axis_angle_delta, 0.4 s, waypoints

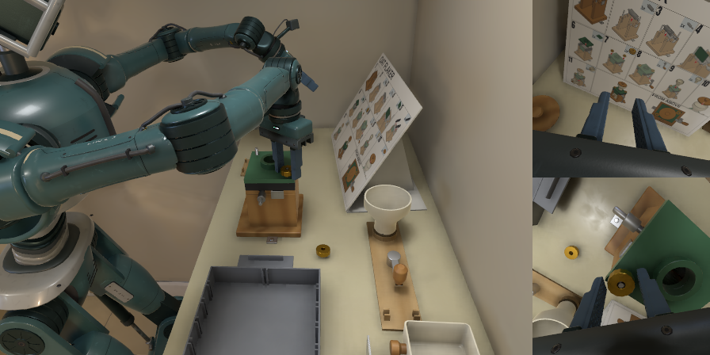R 494 15 163, 0 -1 -100, -62 78 -1, 39. L 595 303 245, 71 6 -70, 9 -100 1, 29. Base. Camera 420 -754 618, 3 85 -52, 99 -8 -8

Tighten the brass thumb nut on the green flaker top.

right position: 0.0 0.0 0.0; rotation: 0.06 -0.09 0.99 0.1; gripper: 0.0
left position: 0.0 0.0 0.0
base: 0.0 0.0 0.0
